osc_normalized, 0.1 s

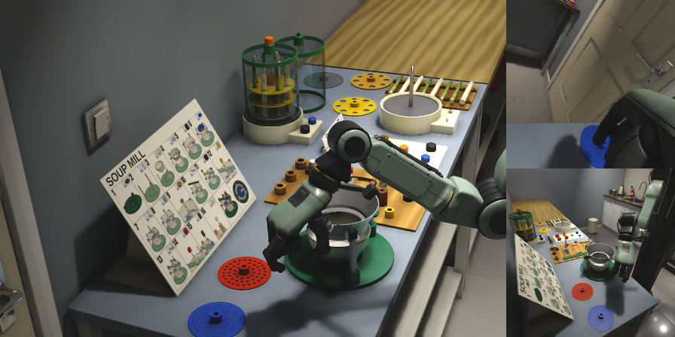R 528 362 137, 1 3 -100, 57 82 3, 32, tips 21 21 132, 21 93 137, 8 53 90, -13 48 80. Base. Camera -66 1457 1059, 46 -74 -49, -87 -50 -6

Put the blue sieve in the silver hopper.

[0.065, 0.059, -0.040, 0.000, 0.000, 0.000, 0.54, 0.001, 0.010, 0.001, -0.001, 0.011, -0.003, 0.000, 0.000, 0.000, 0.000, 0.000, 0.000, 0.000, 0.000, 0.000]
